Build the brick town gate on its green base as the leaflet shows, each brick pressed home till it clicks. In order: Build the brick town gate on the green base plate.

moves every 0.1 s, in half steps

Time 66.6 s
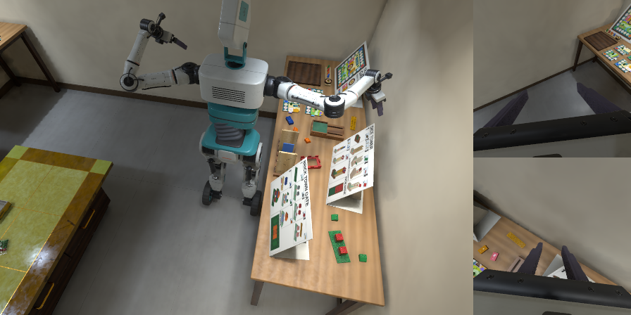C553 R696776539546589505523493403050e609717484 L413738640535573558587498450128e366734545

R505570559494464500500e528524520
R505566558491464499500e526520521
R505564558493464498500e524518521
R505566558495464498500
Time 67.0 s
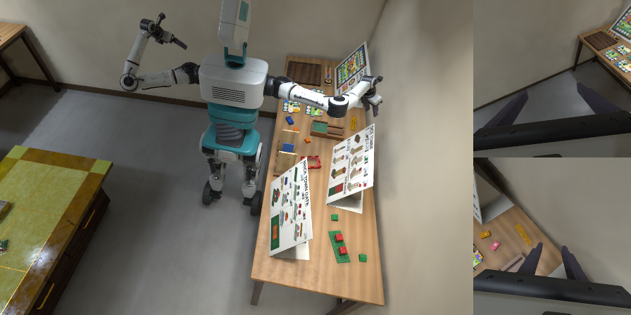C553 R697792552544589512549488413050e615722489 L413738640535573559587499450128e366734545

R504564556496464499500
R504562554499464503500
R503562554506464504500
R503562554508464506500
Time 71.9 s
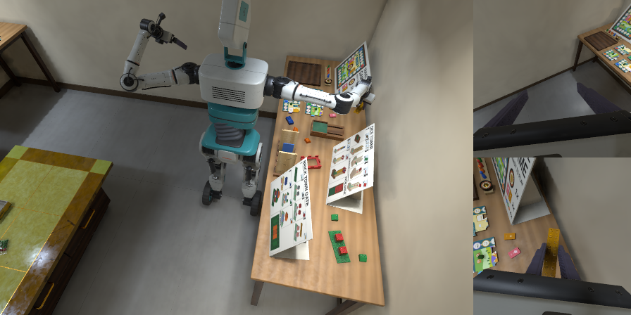C553 R698808584534588532574496433031e628734507 L413738640535573559587499450128e366734545

R487418486498536501500e489458485
R480420484501536502500e488458483
R471422482504534505500e487478479
R463424479506534506500e485490474
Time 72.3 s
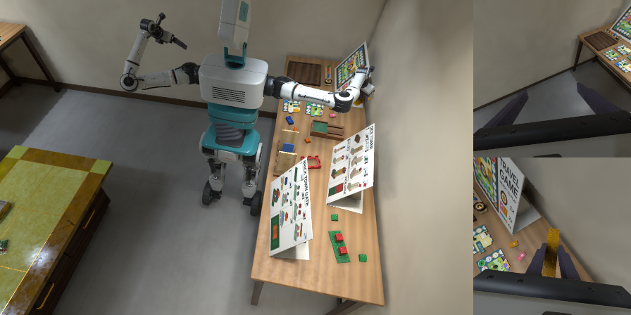C553 R692790580540589524554499416031e625727502 L413738640535573559587499450128e366734545

R452434472506534506500
R440446466506534504500
R430458461506534504500
R421472455506532504500
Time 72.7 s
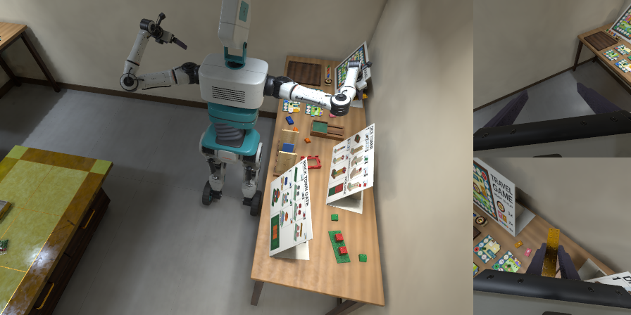C553 R679779572543589517530504405031e619723494 L413738640535573559587499450128e366734545

R416484451505532502500
R416496451503528501500e457488455
R422504457501522502500e461494460
R438510466501514502500e469500470
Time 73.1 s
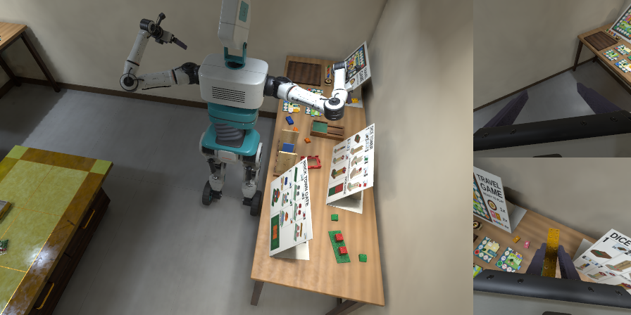C553 R661778562547588510511506401031e610720484 L413738640535573559587499450128e366734545

R456510477501506502500e476500479
R477508489
hold
R498502501
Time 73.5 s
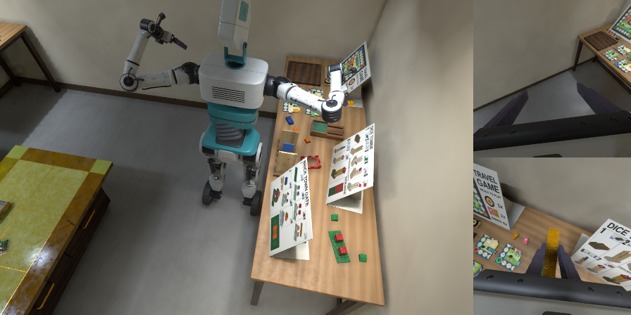C553 R657779560546588510510506401031e606720481 L413738640535573559587499450128e366734545

hold
B498500499
R500500500500502500500 B492500497
B481500492
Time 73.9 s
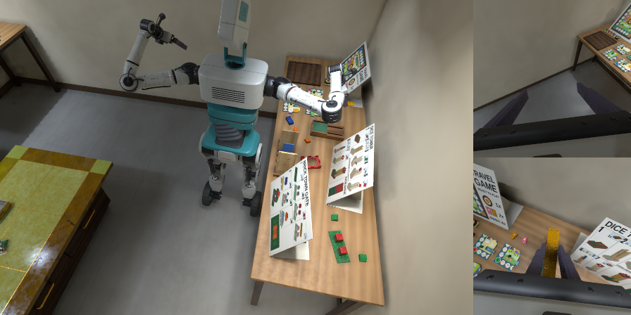C553 R657779557546588509508506400031e606720479 L413738639535573558586498450128e366734544

B469500487
B458501483
B449501479
R499498498 B443501476
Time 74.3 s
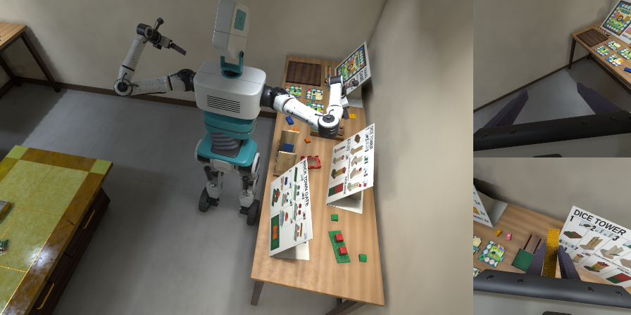C553 R652779529546588506503506400031e598720457 L414738625539573556583498445128e361734534

B439501474
B436502474
R499500498 L500500500 B436502474
B438502474
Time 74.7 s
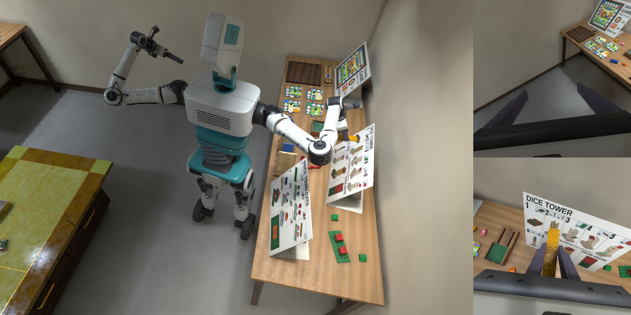C553 R642779489547588503495506400031e583720422 L412738604543573553579499438128e353734518

B443501476
B450501479
B458501482
R500500504 B468501486
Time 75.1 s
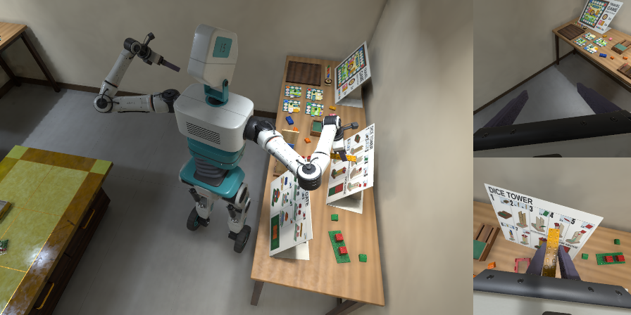C553 R633779459547588500488506401031e568720395 L411738588546573550575499433128e346734506

B479500491
B491500496
hold
hold
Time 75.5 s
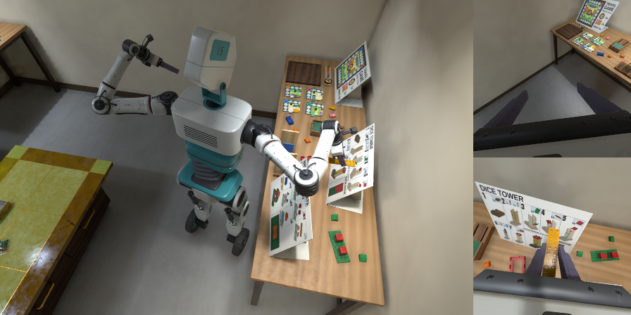C553 R631779455547588499487506401031e565720388 L411738586547573550574499433128e344734503

hold
hold
hold
hold
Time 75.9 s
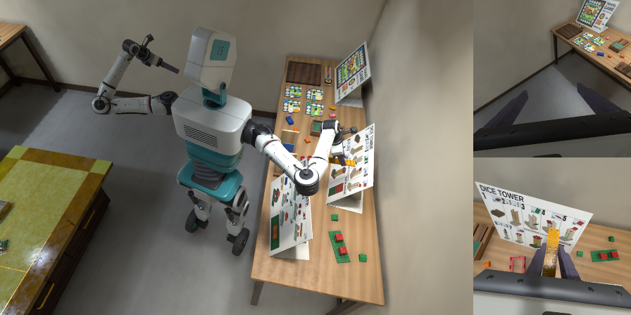C553 R631779455547588499487506401031e565720388 L411738586547573550574499433128e344734503

R501498474500504500500
R500494442501508502500
R499494417501516506500
R496496402501526506500
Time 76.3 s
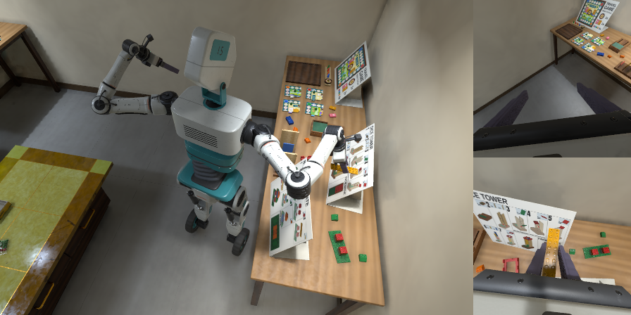C553 R631778441544590496478506403031e557720385 L410738586547573550574499433128e344734503

R498498396500532507500e453500484
R498500396500534507500
R498504401500536507500
R497508406497536507500
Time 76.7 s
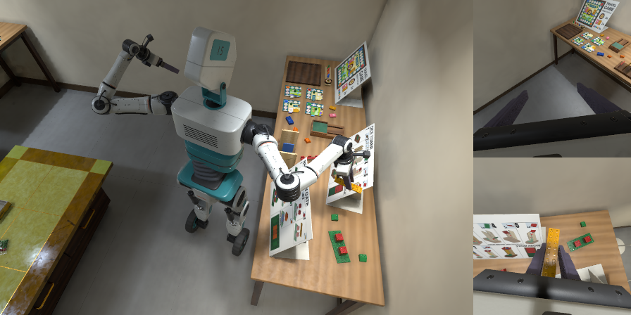C553 R631779418537592486453505412031e547719382 L410738586547573550574498433128e344734503

R497514410496536505500
R498518412495536503500e489500497
R496522416495536503500
R496526420495538503500
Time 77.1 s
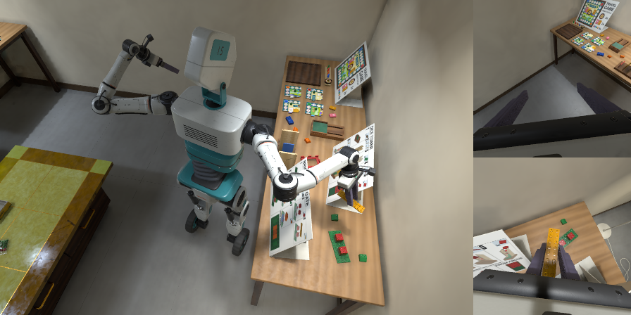C553 R630783399528592474430501428031e545718381 L410738586547573550574498433128e344734503

R496536425494536501500
R498544431493536500500
R498554438493536500500
R497564445493534500500e524520502
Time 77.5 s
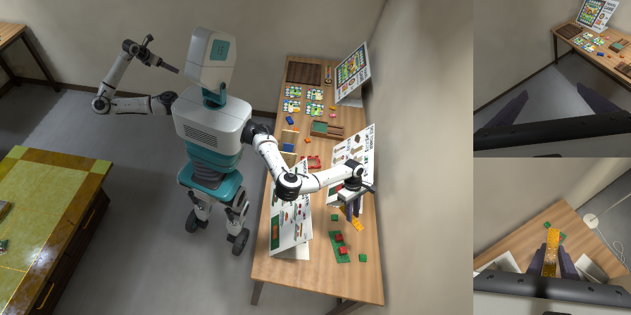C553 R629794384519591463413498450031e547719382 L410738586547573550574498433128e344734503

R497572453492534498500e527524502
R498580462491536496500e533528504
R496588470491534496500
R498594478490534495500
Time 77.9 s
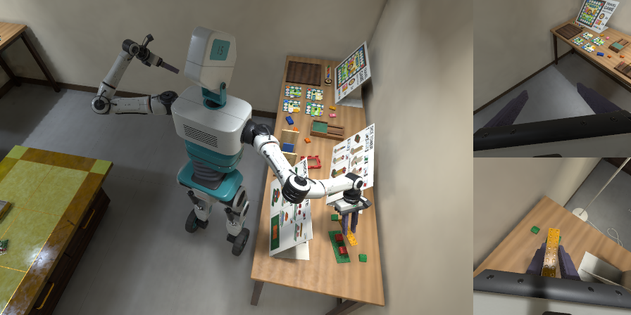C553 R629813376510588453403497475031e555725383 L410738586547573550574498433128e344734503

R497596483491530494500
R497592488492526495500e545542517
R498576492495516496500e534536514
R501556497498508497500e522526510
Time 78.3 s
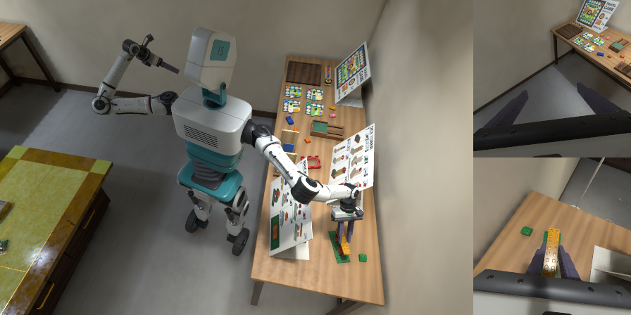C553 R628831374504585447400500492031e565733387 L411738586547573550574499433128e344734503

R499528498
R498508501
hold
hold
hold
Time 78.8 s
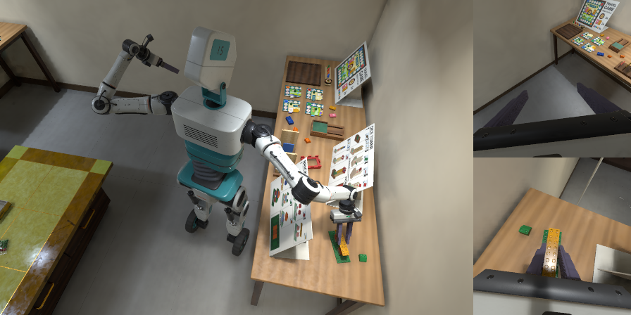C553 R628833374504585447400500492031e566735387 L410738586547573550574499433128e344734503

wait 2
R503502501
R503504501
R501508502
R500510500
